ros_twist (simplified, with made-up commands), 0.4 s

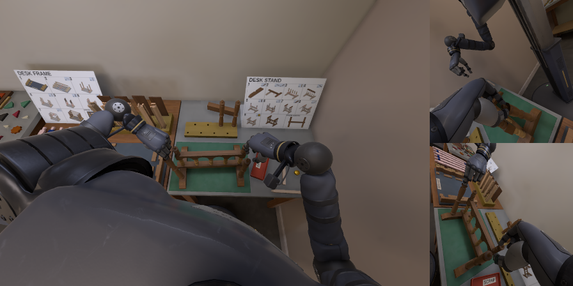R 361 16 294, 4 9 -100, 40 91 9, 10, tips 15 29 124, 15 65 126, 6 44 74, -10 40 66, -21 39 59. L 230 311 242, -2 -23 -97, 8 97 -23, 1, tips 15 -34 124, 16 -56 125, 7 -45 63, -10 -43 56, -22 -42 51. Base. Head 27 62. Camera 107 29 801, 42 22 -88, 46 -89 0

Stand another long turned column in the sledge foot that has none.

right_twist: {linear: {x: 0.000, y: 0.000, z: 0.000}, angular: {x: 0.00, y: 0.00, z: 0.00}}
right_gripper: {position: 0.010}
right_thumb: {thumb_x: 0.000, thumb_y: 0.000, thumb_z: 0.000}
right_index: {index_x: 0.000, index_y: 0.000, index_z: 0.000}
right_middle: {middle_x: 0.000, middle_y: 0.000, middle_z: 0.000}
right_ring: {ring_x: 0.000, ring_y: 0.000, ring_z: 0.000}
right_little: {little_x: 0.000, little_y: 0.000, little_z: 0.000}
left_twist: {linear: {x: -0.010, y: -0.092, z: 0.007}, angular: {x: 0.31, y: -0.04, z: 0.01}}
left_gripper: {position: 0.000}
left_thumb: {thumb_x: 0.000, thumb_y: 0.000, thumb_z: 0.000}
left_index: {index_x: 0.000, index_y: 0.000, index_z: 0.000}
left_middle: {middle_x: 0.000, middle_y: 0.000, middle_z: 0.000}
left_ring: {ring_x: 0.000, ring_y: 0.000, ring_z: 0.000}
left_little: {little_x: 0.000, little_y: 0.000, little_z: 0.000}
cmd_vel: {linear: {x: 0.000, y: 0.000}, angular: {z: 0.000}}
head: {pan: 0.00, tilt: 0.00}
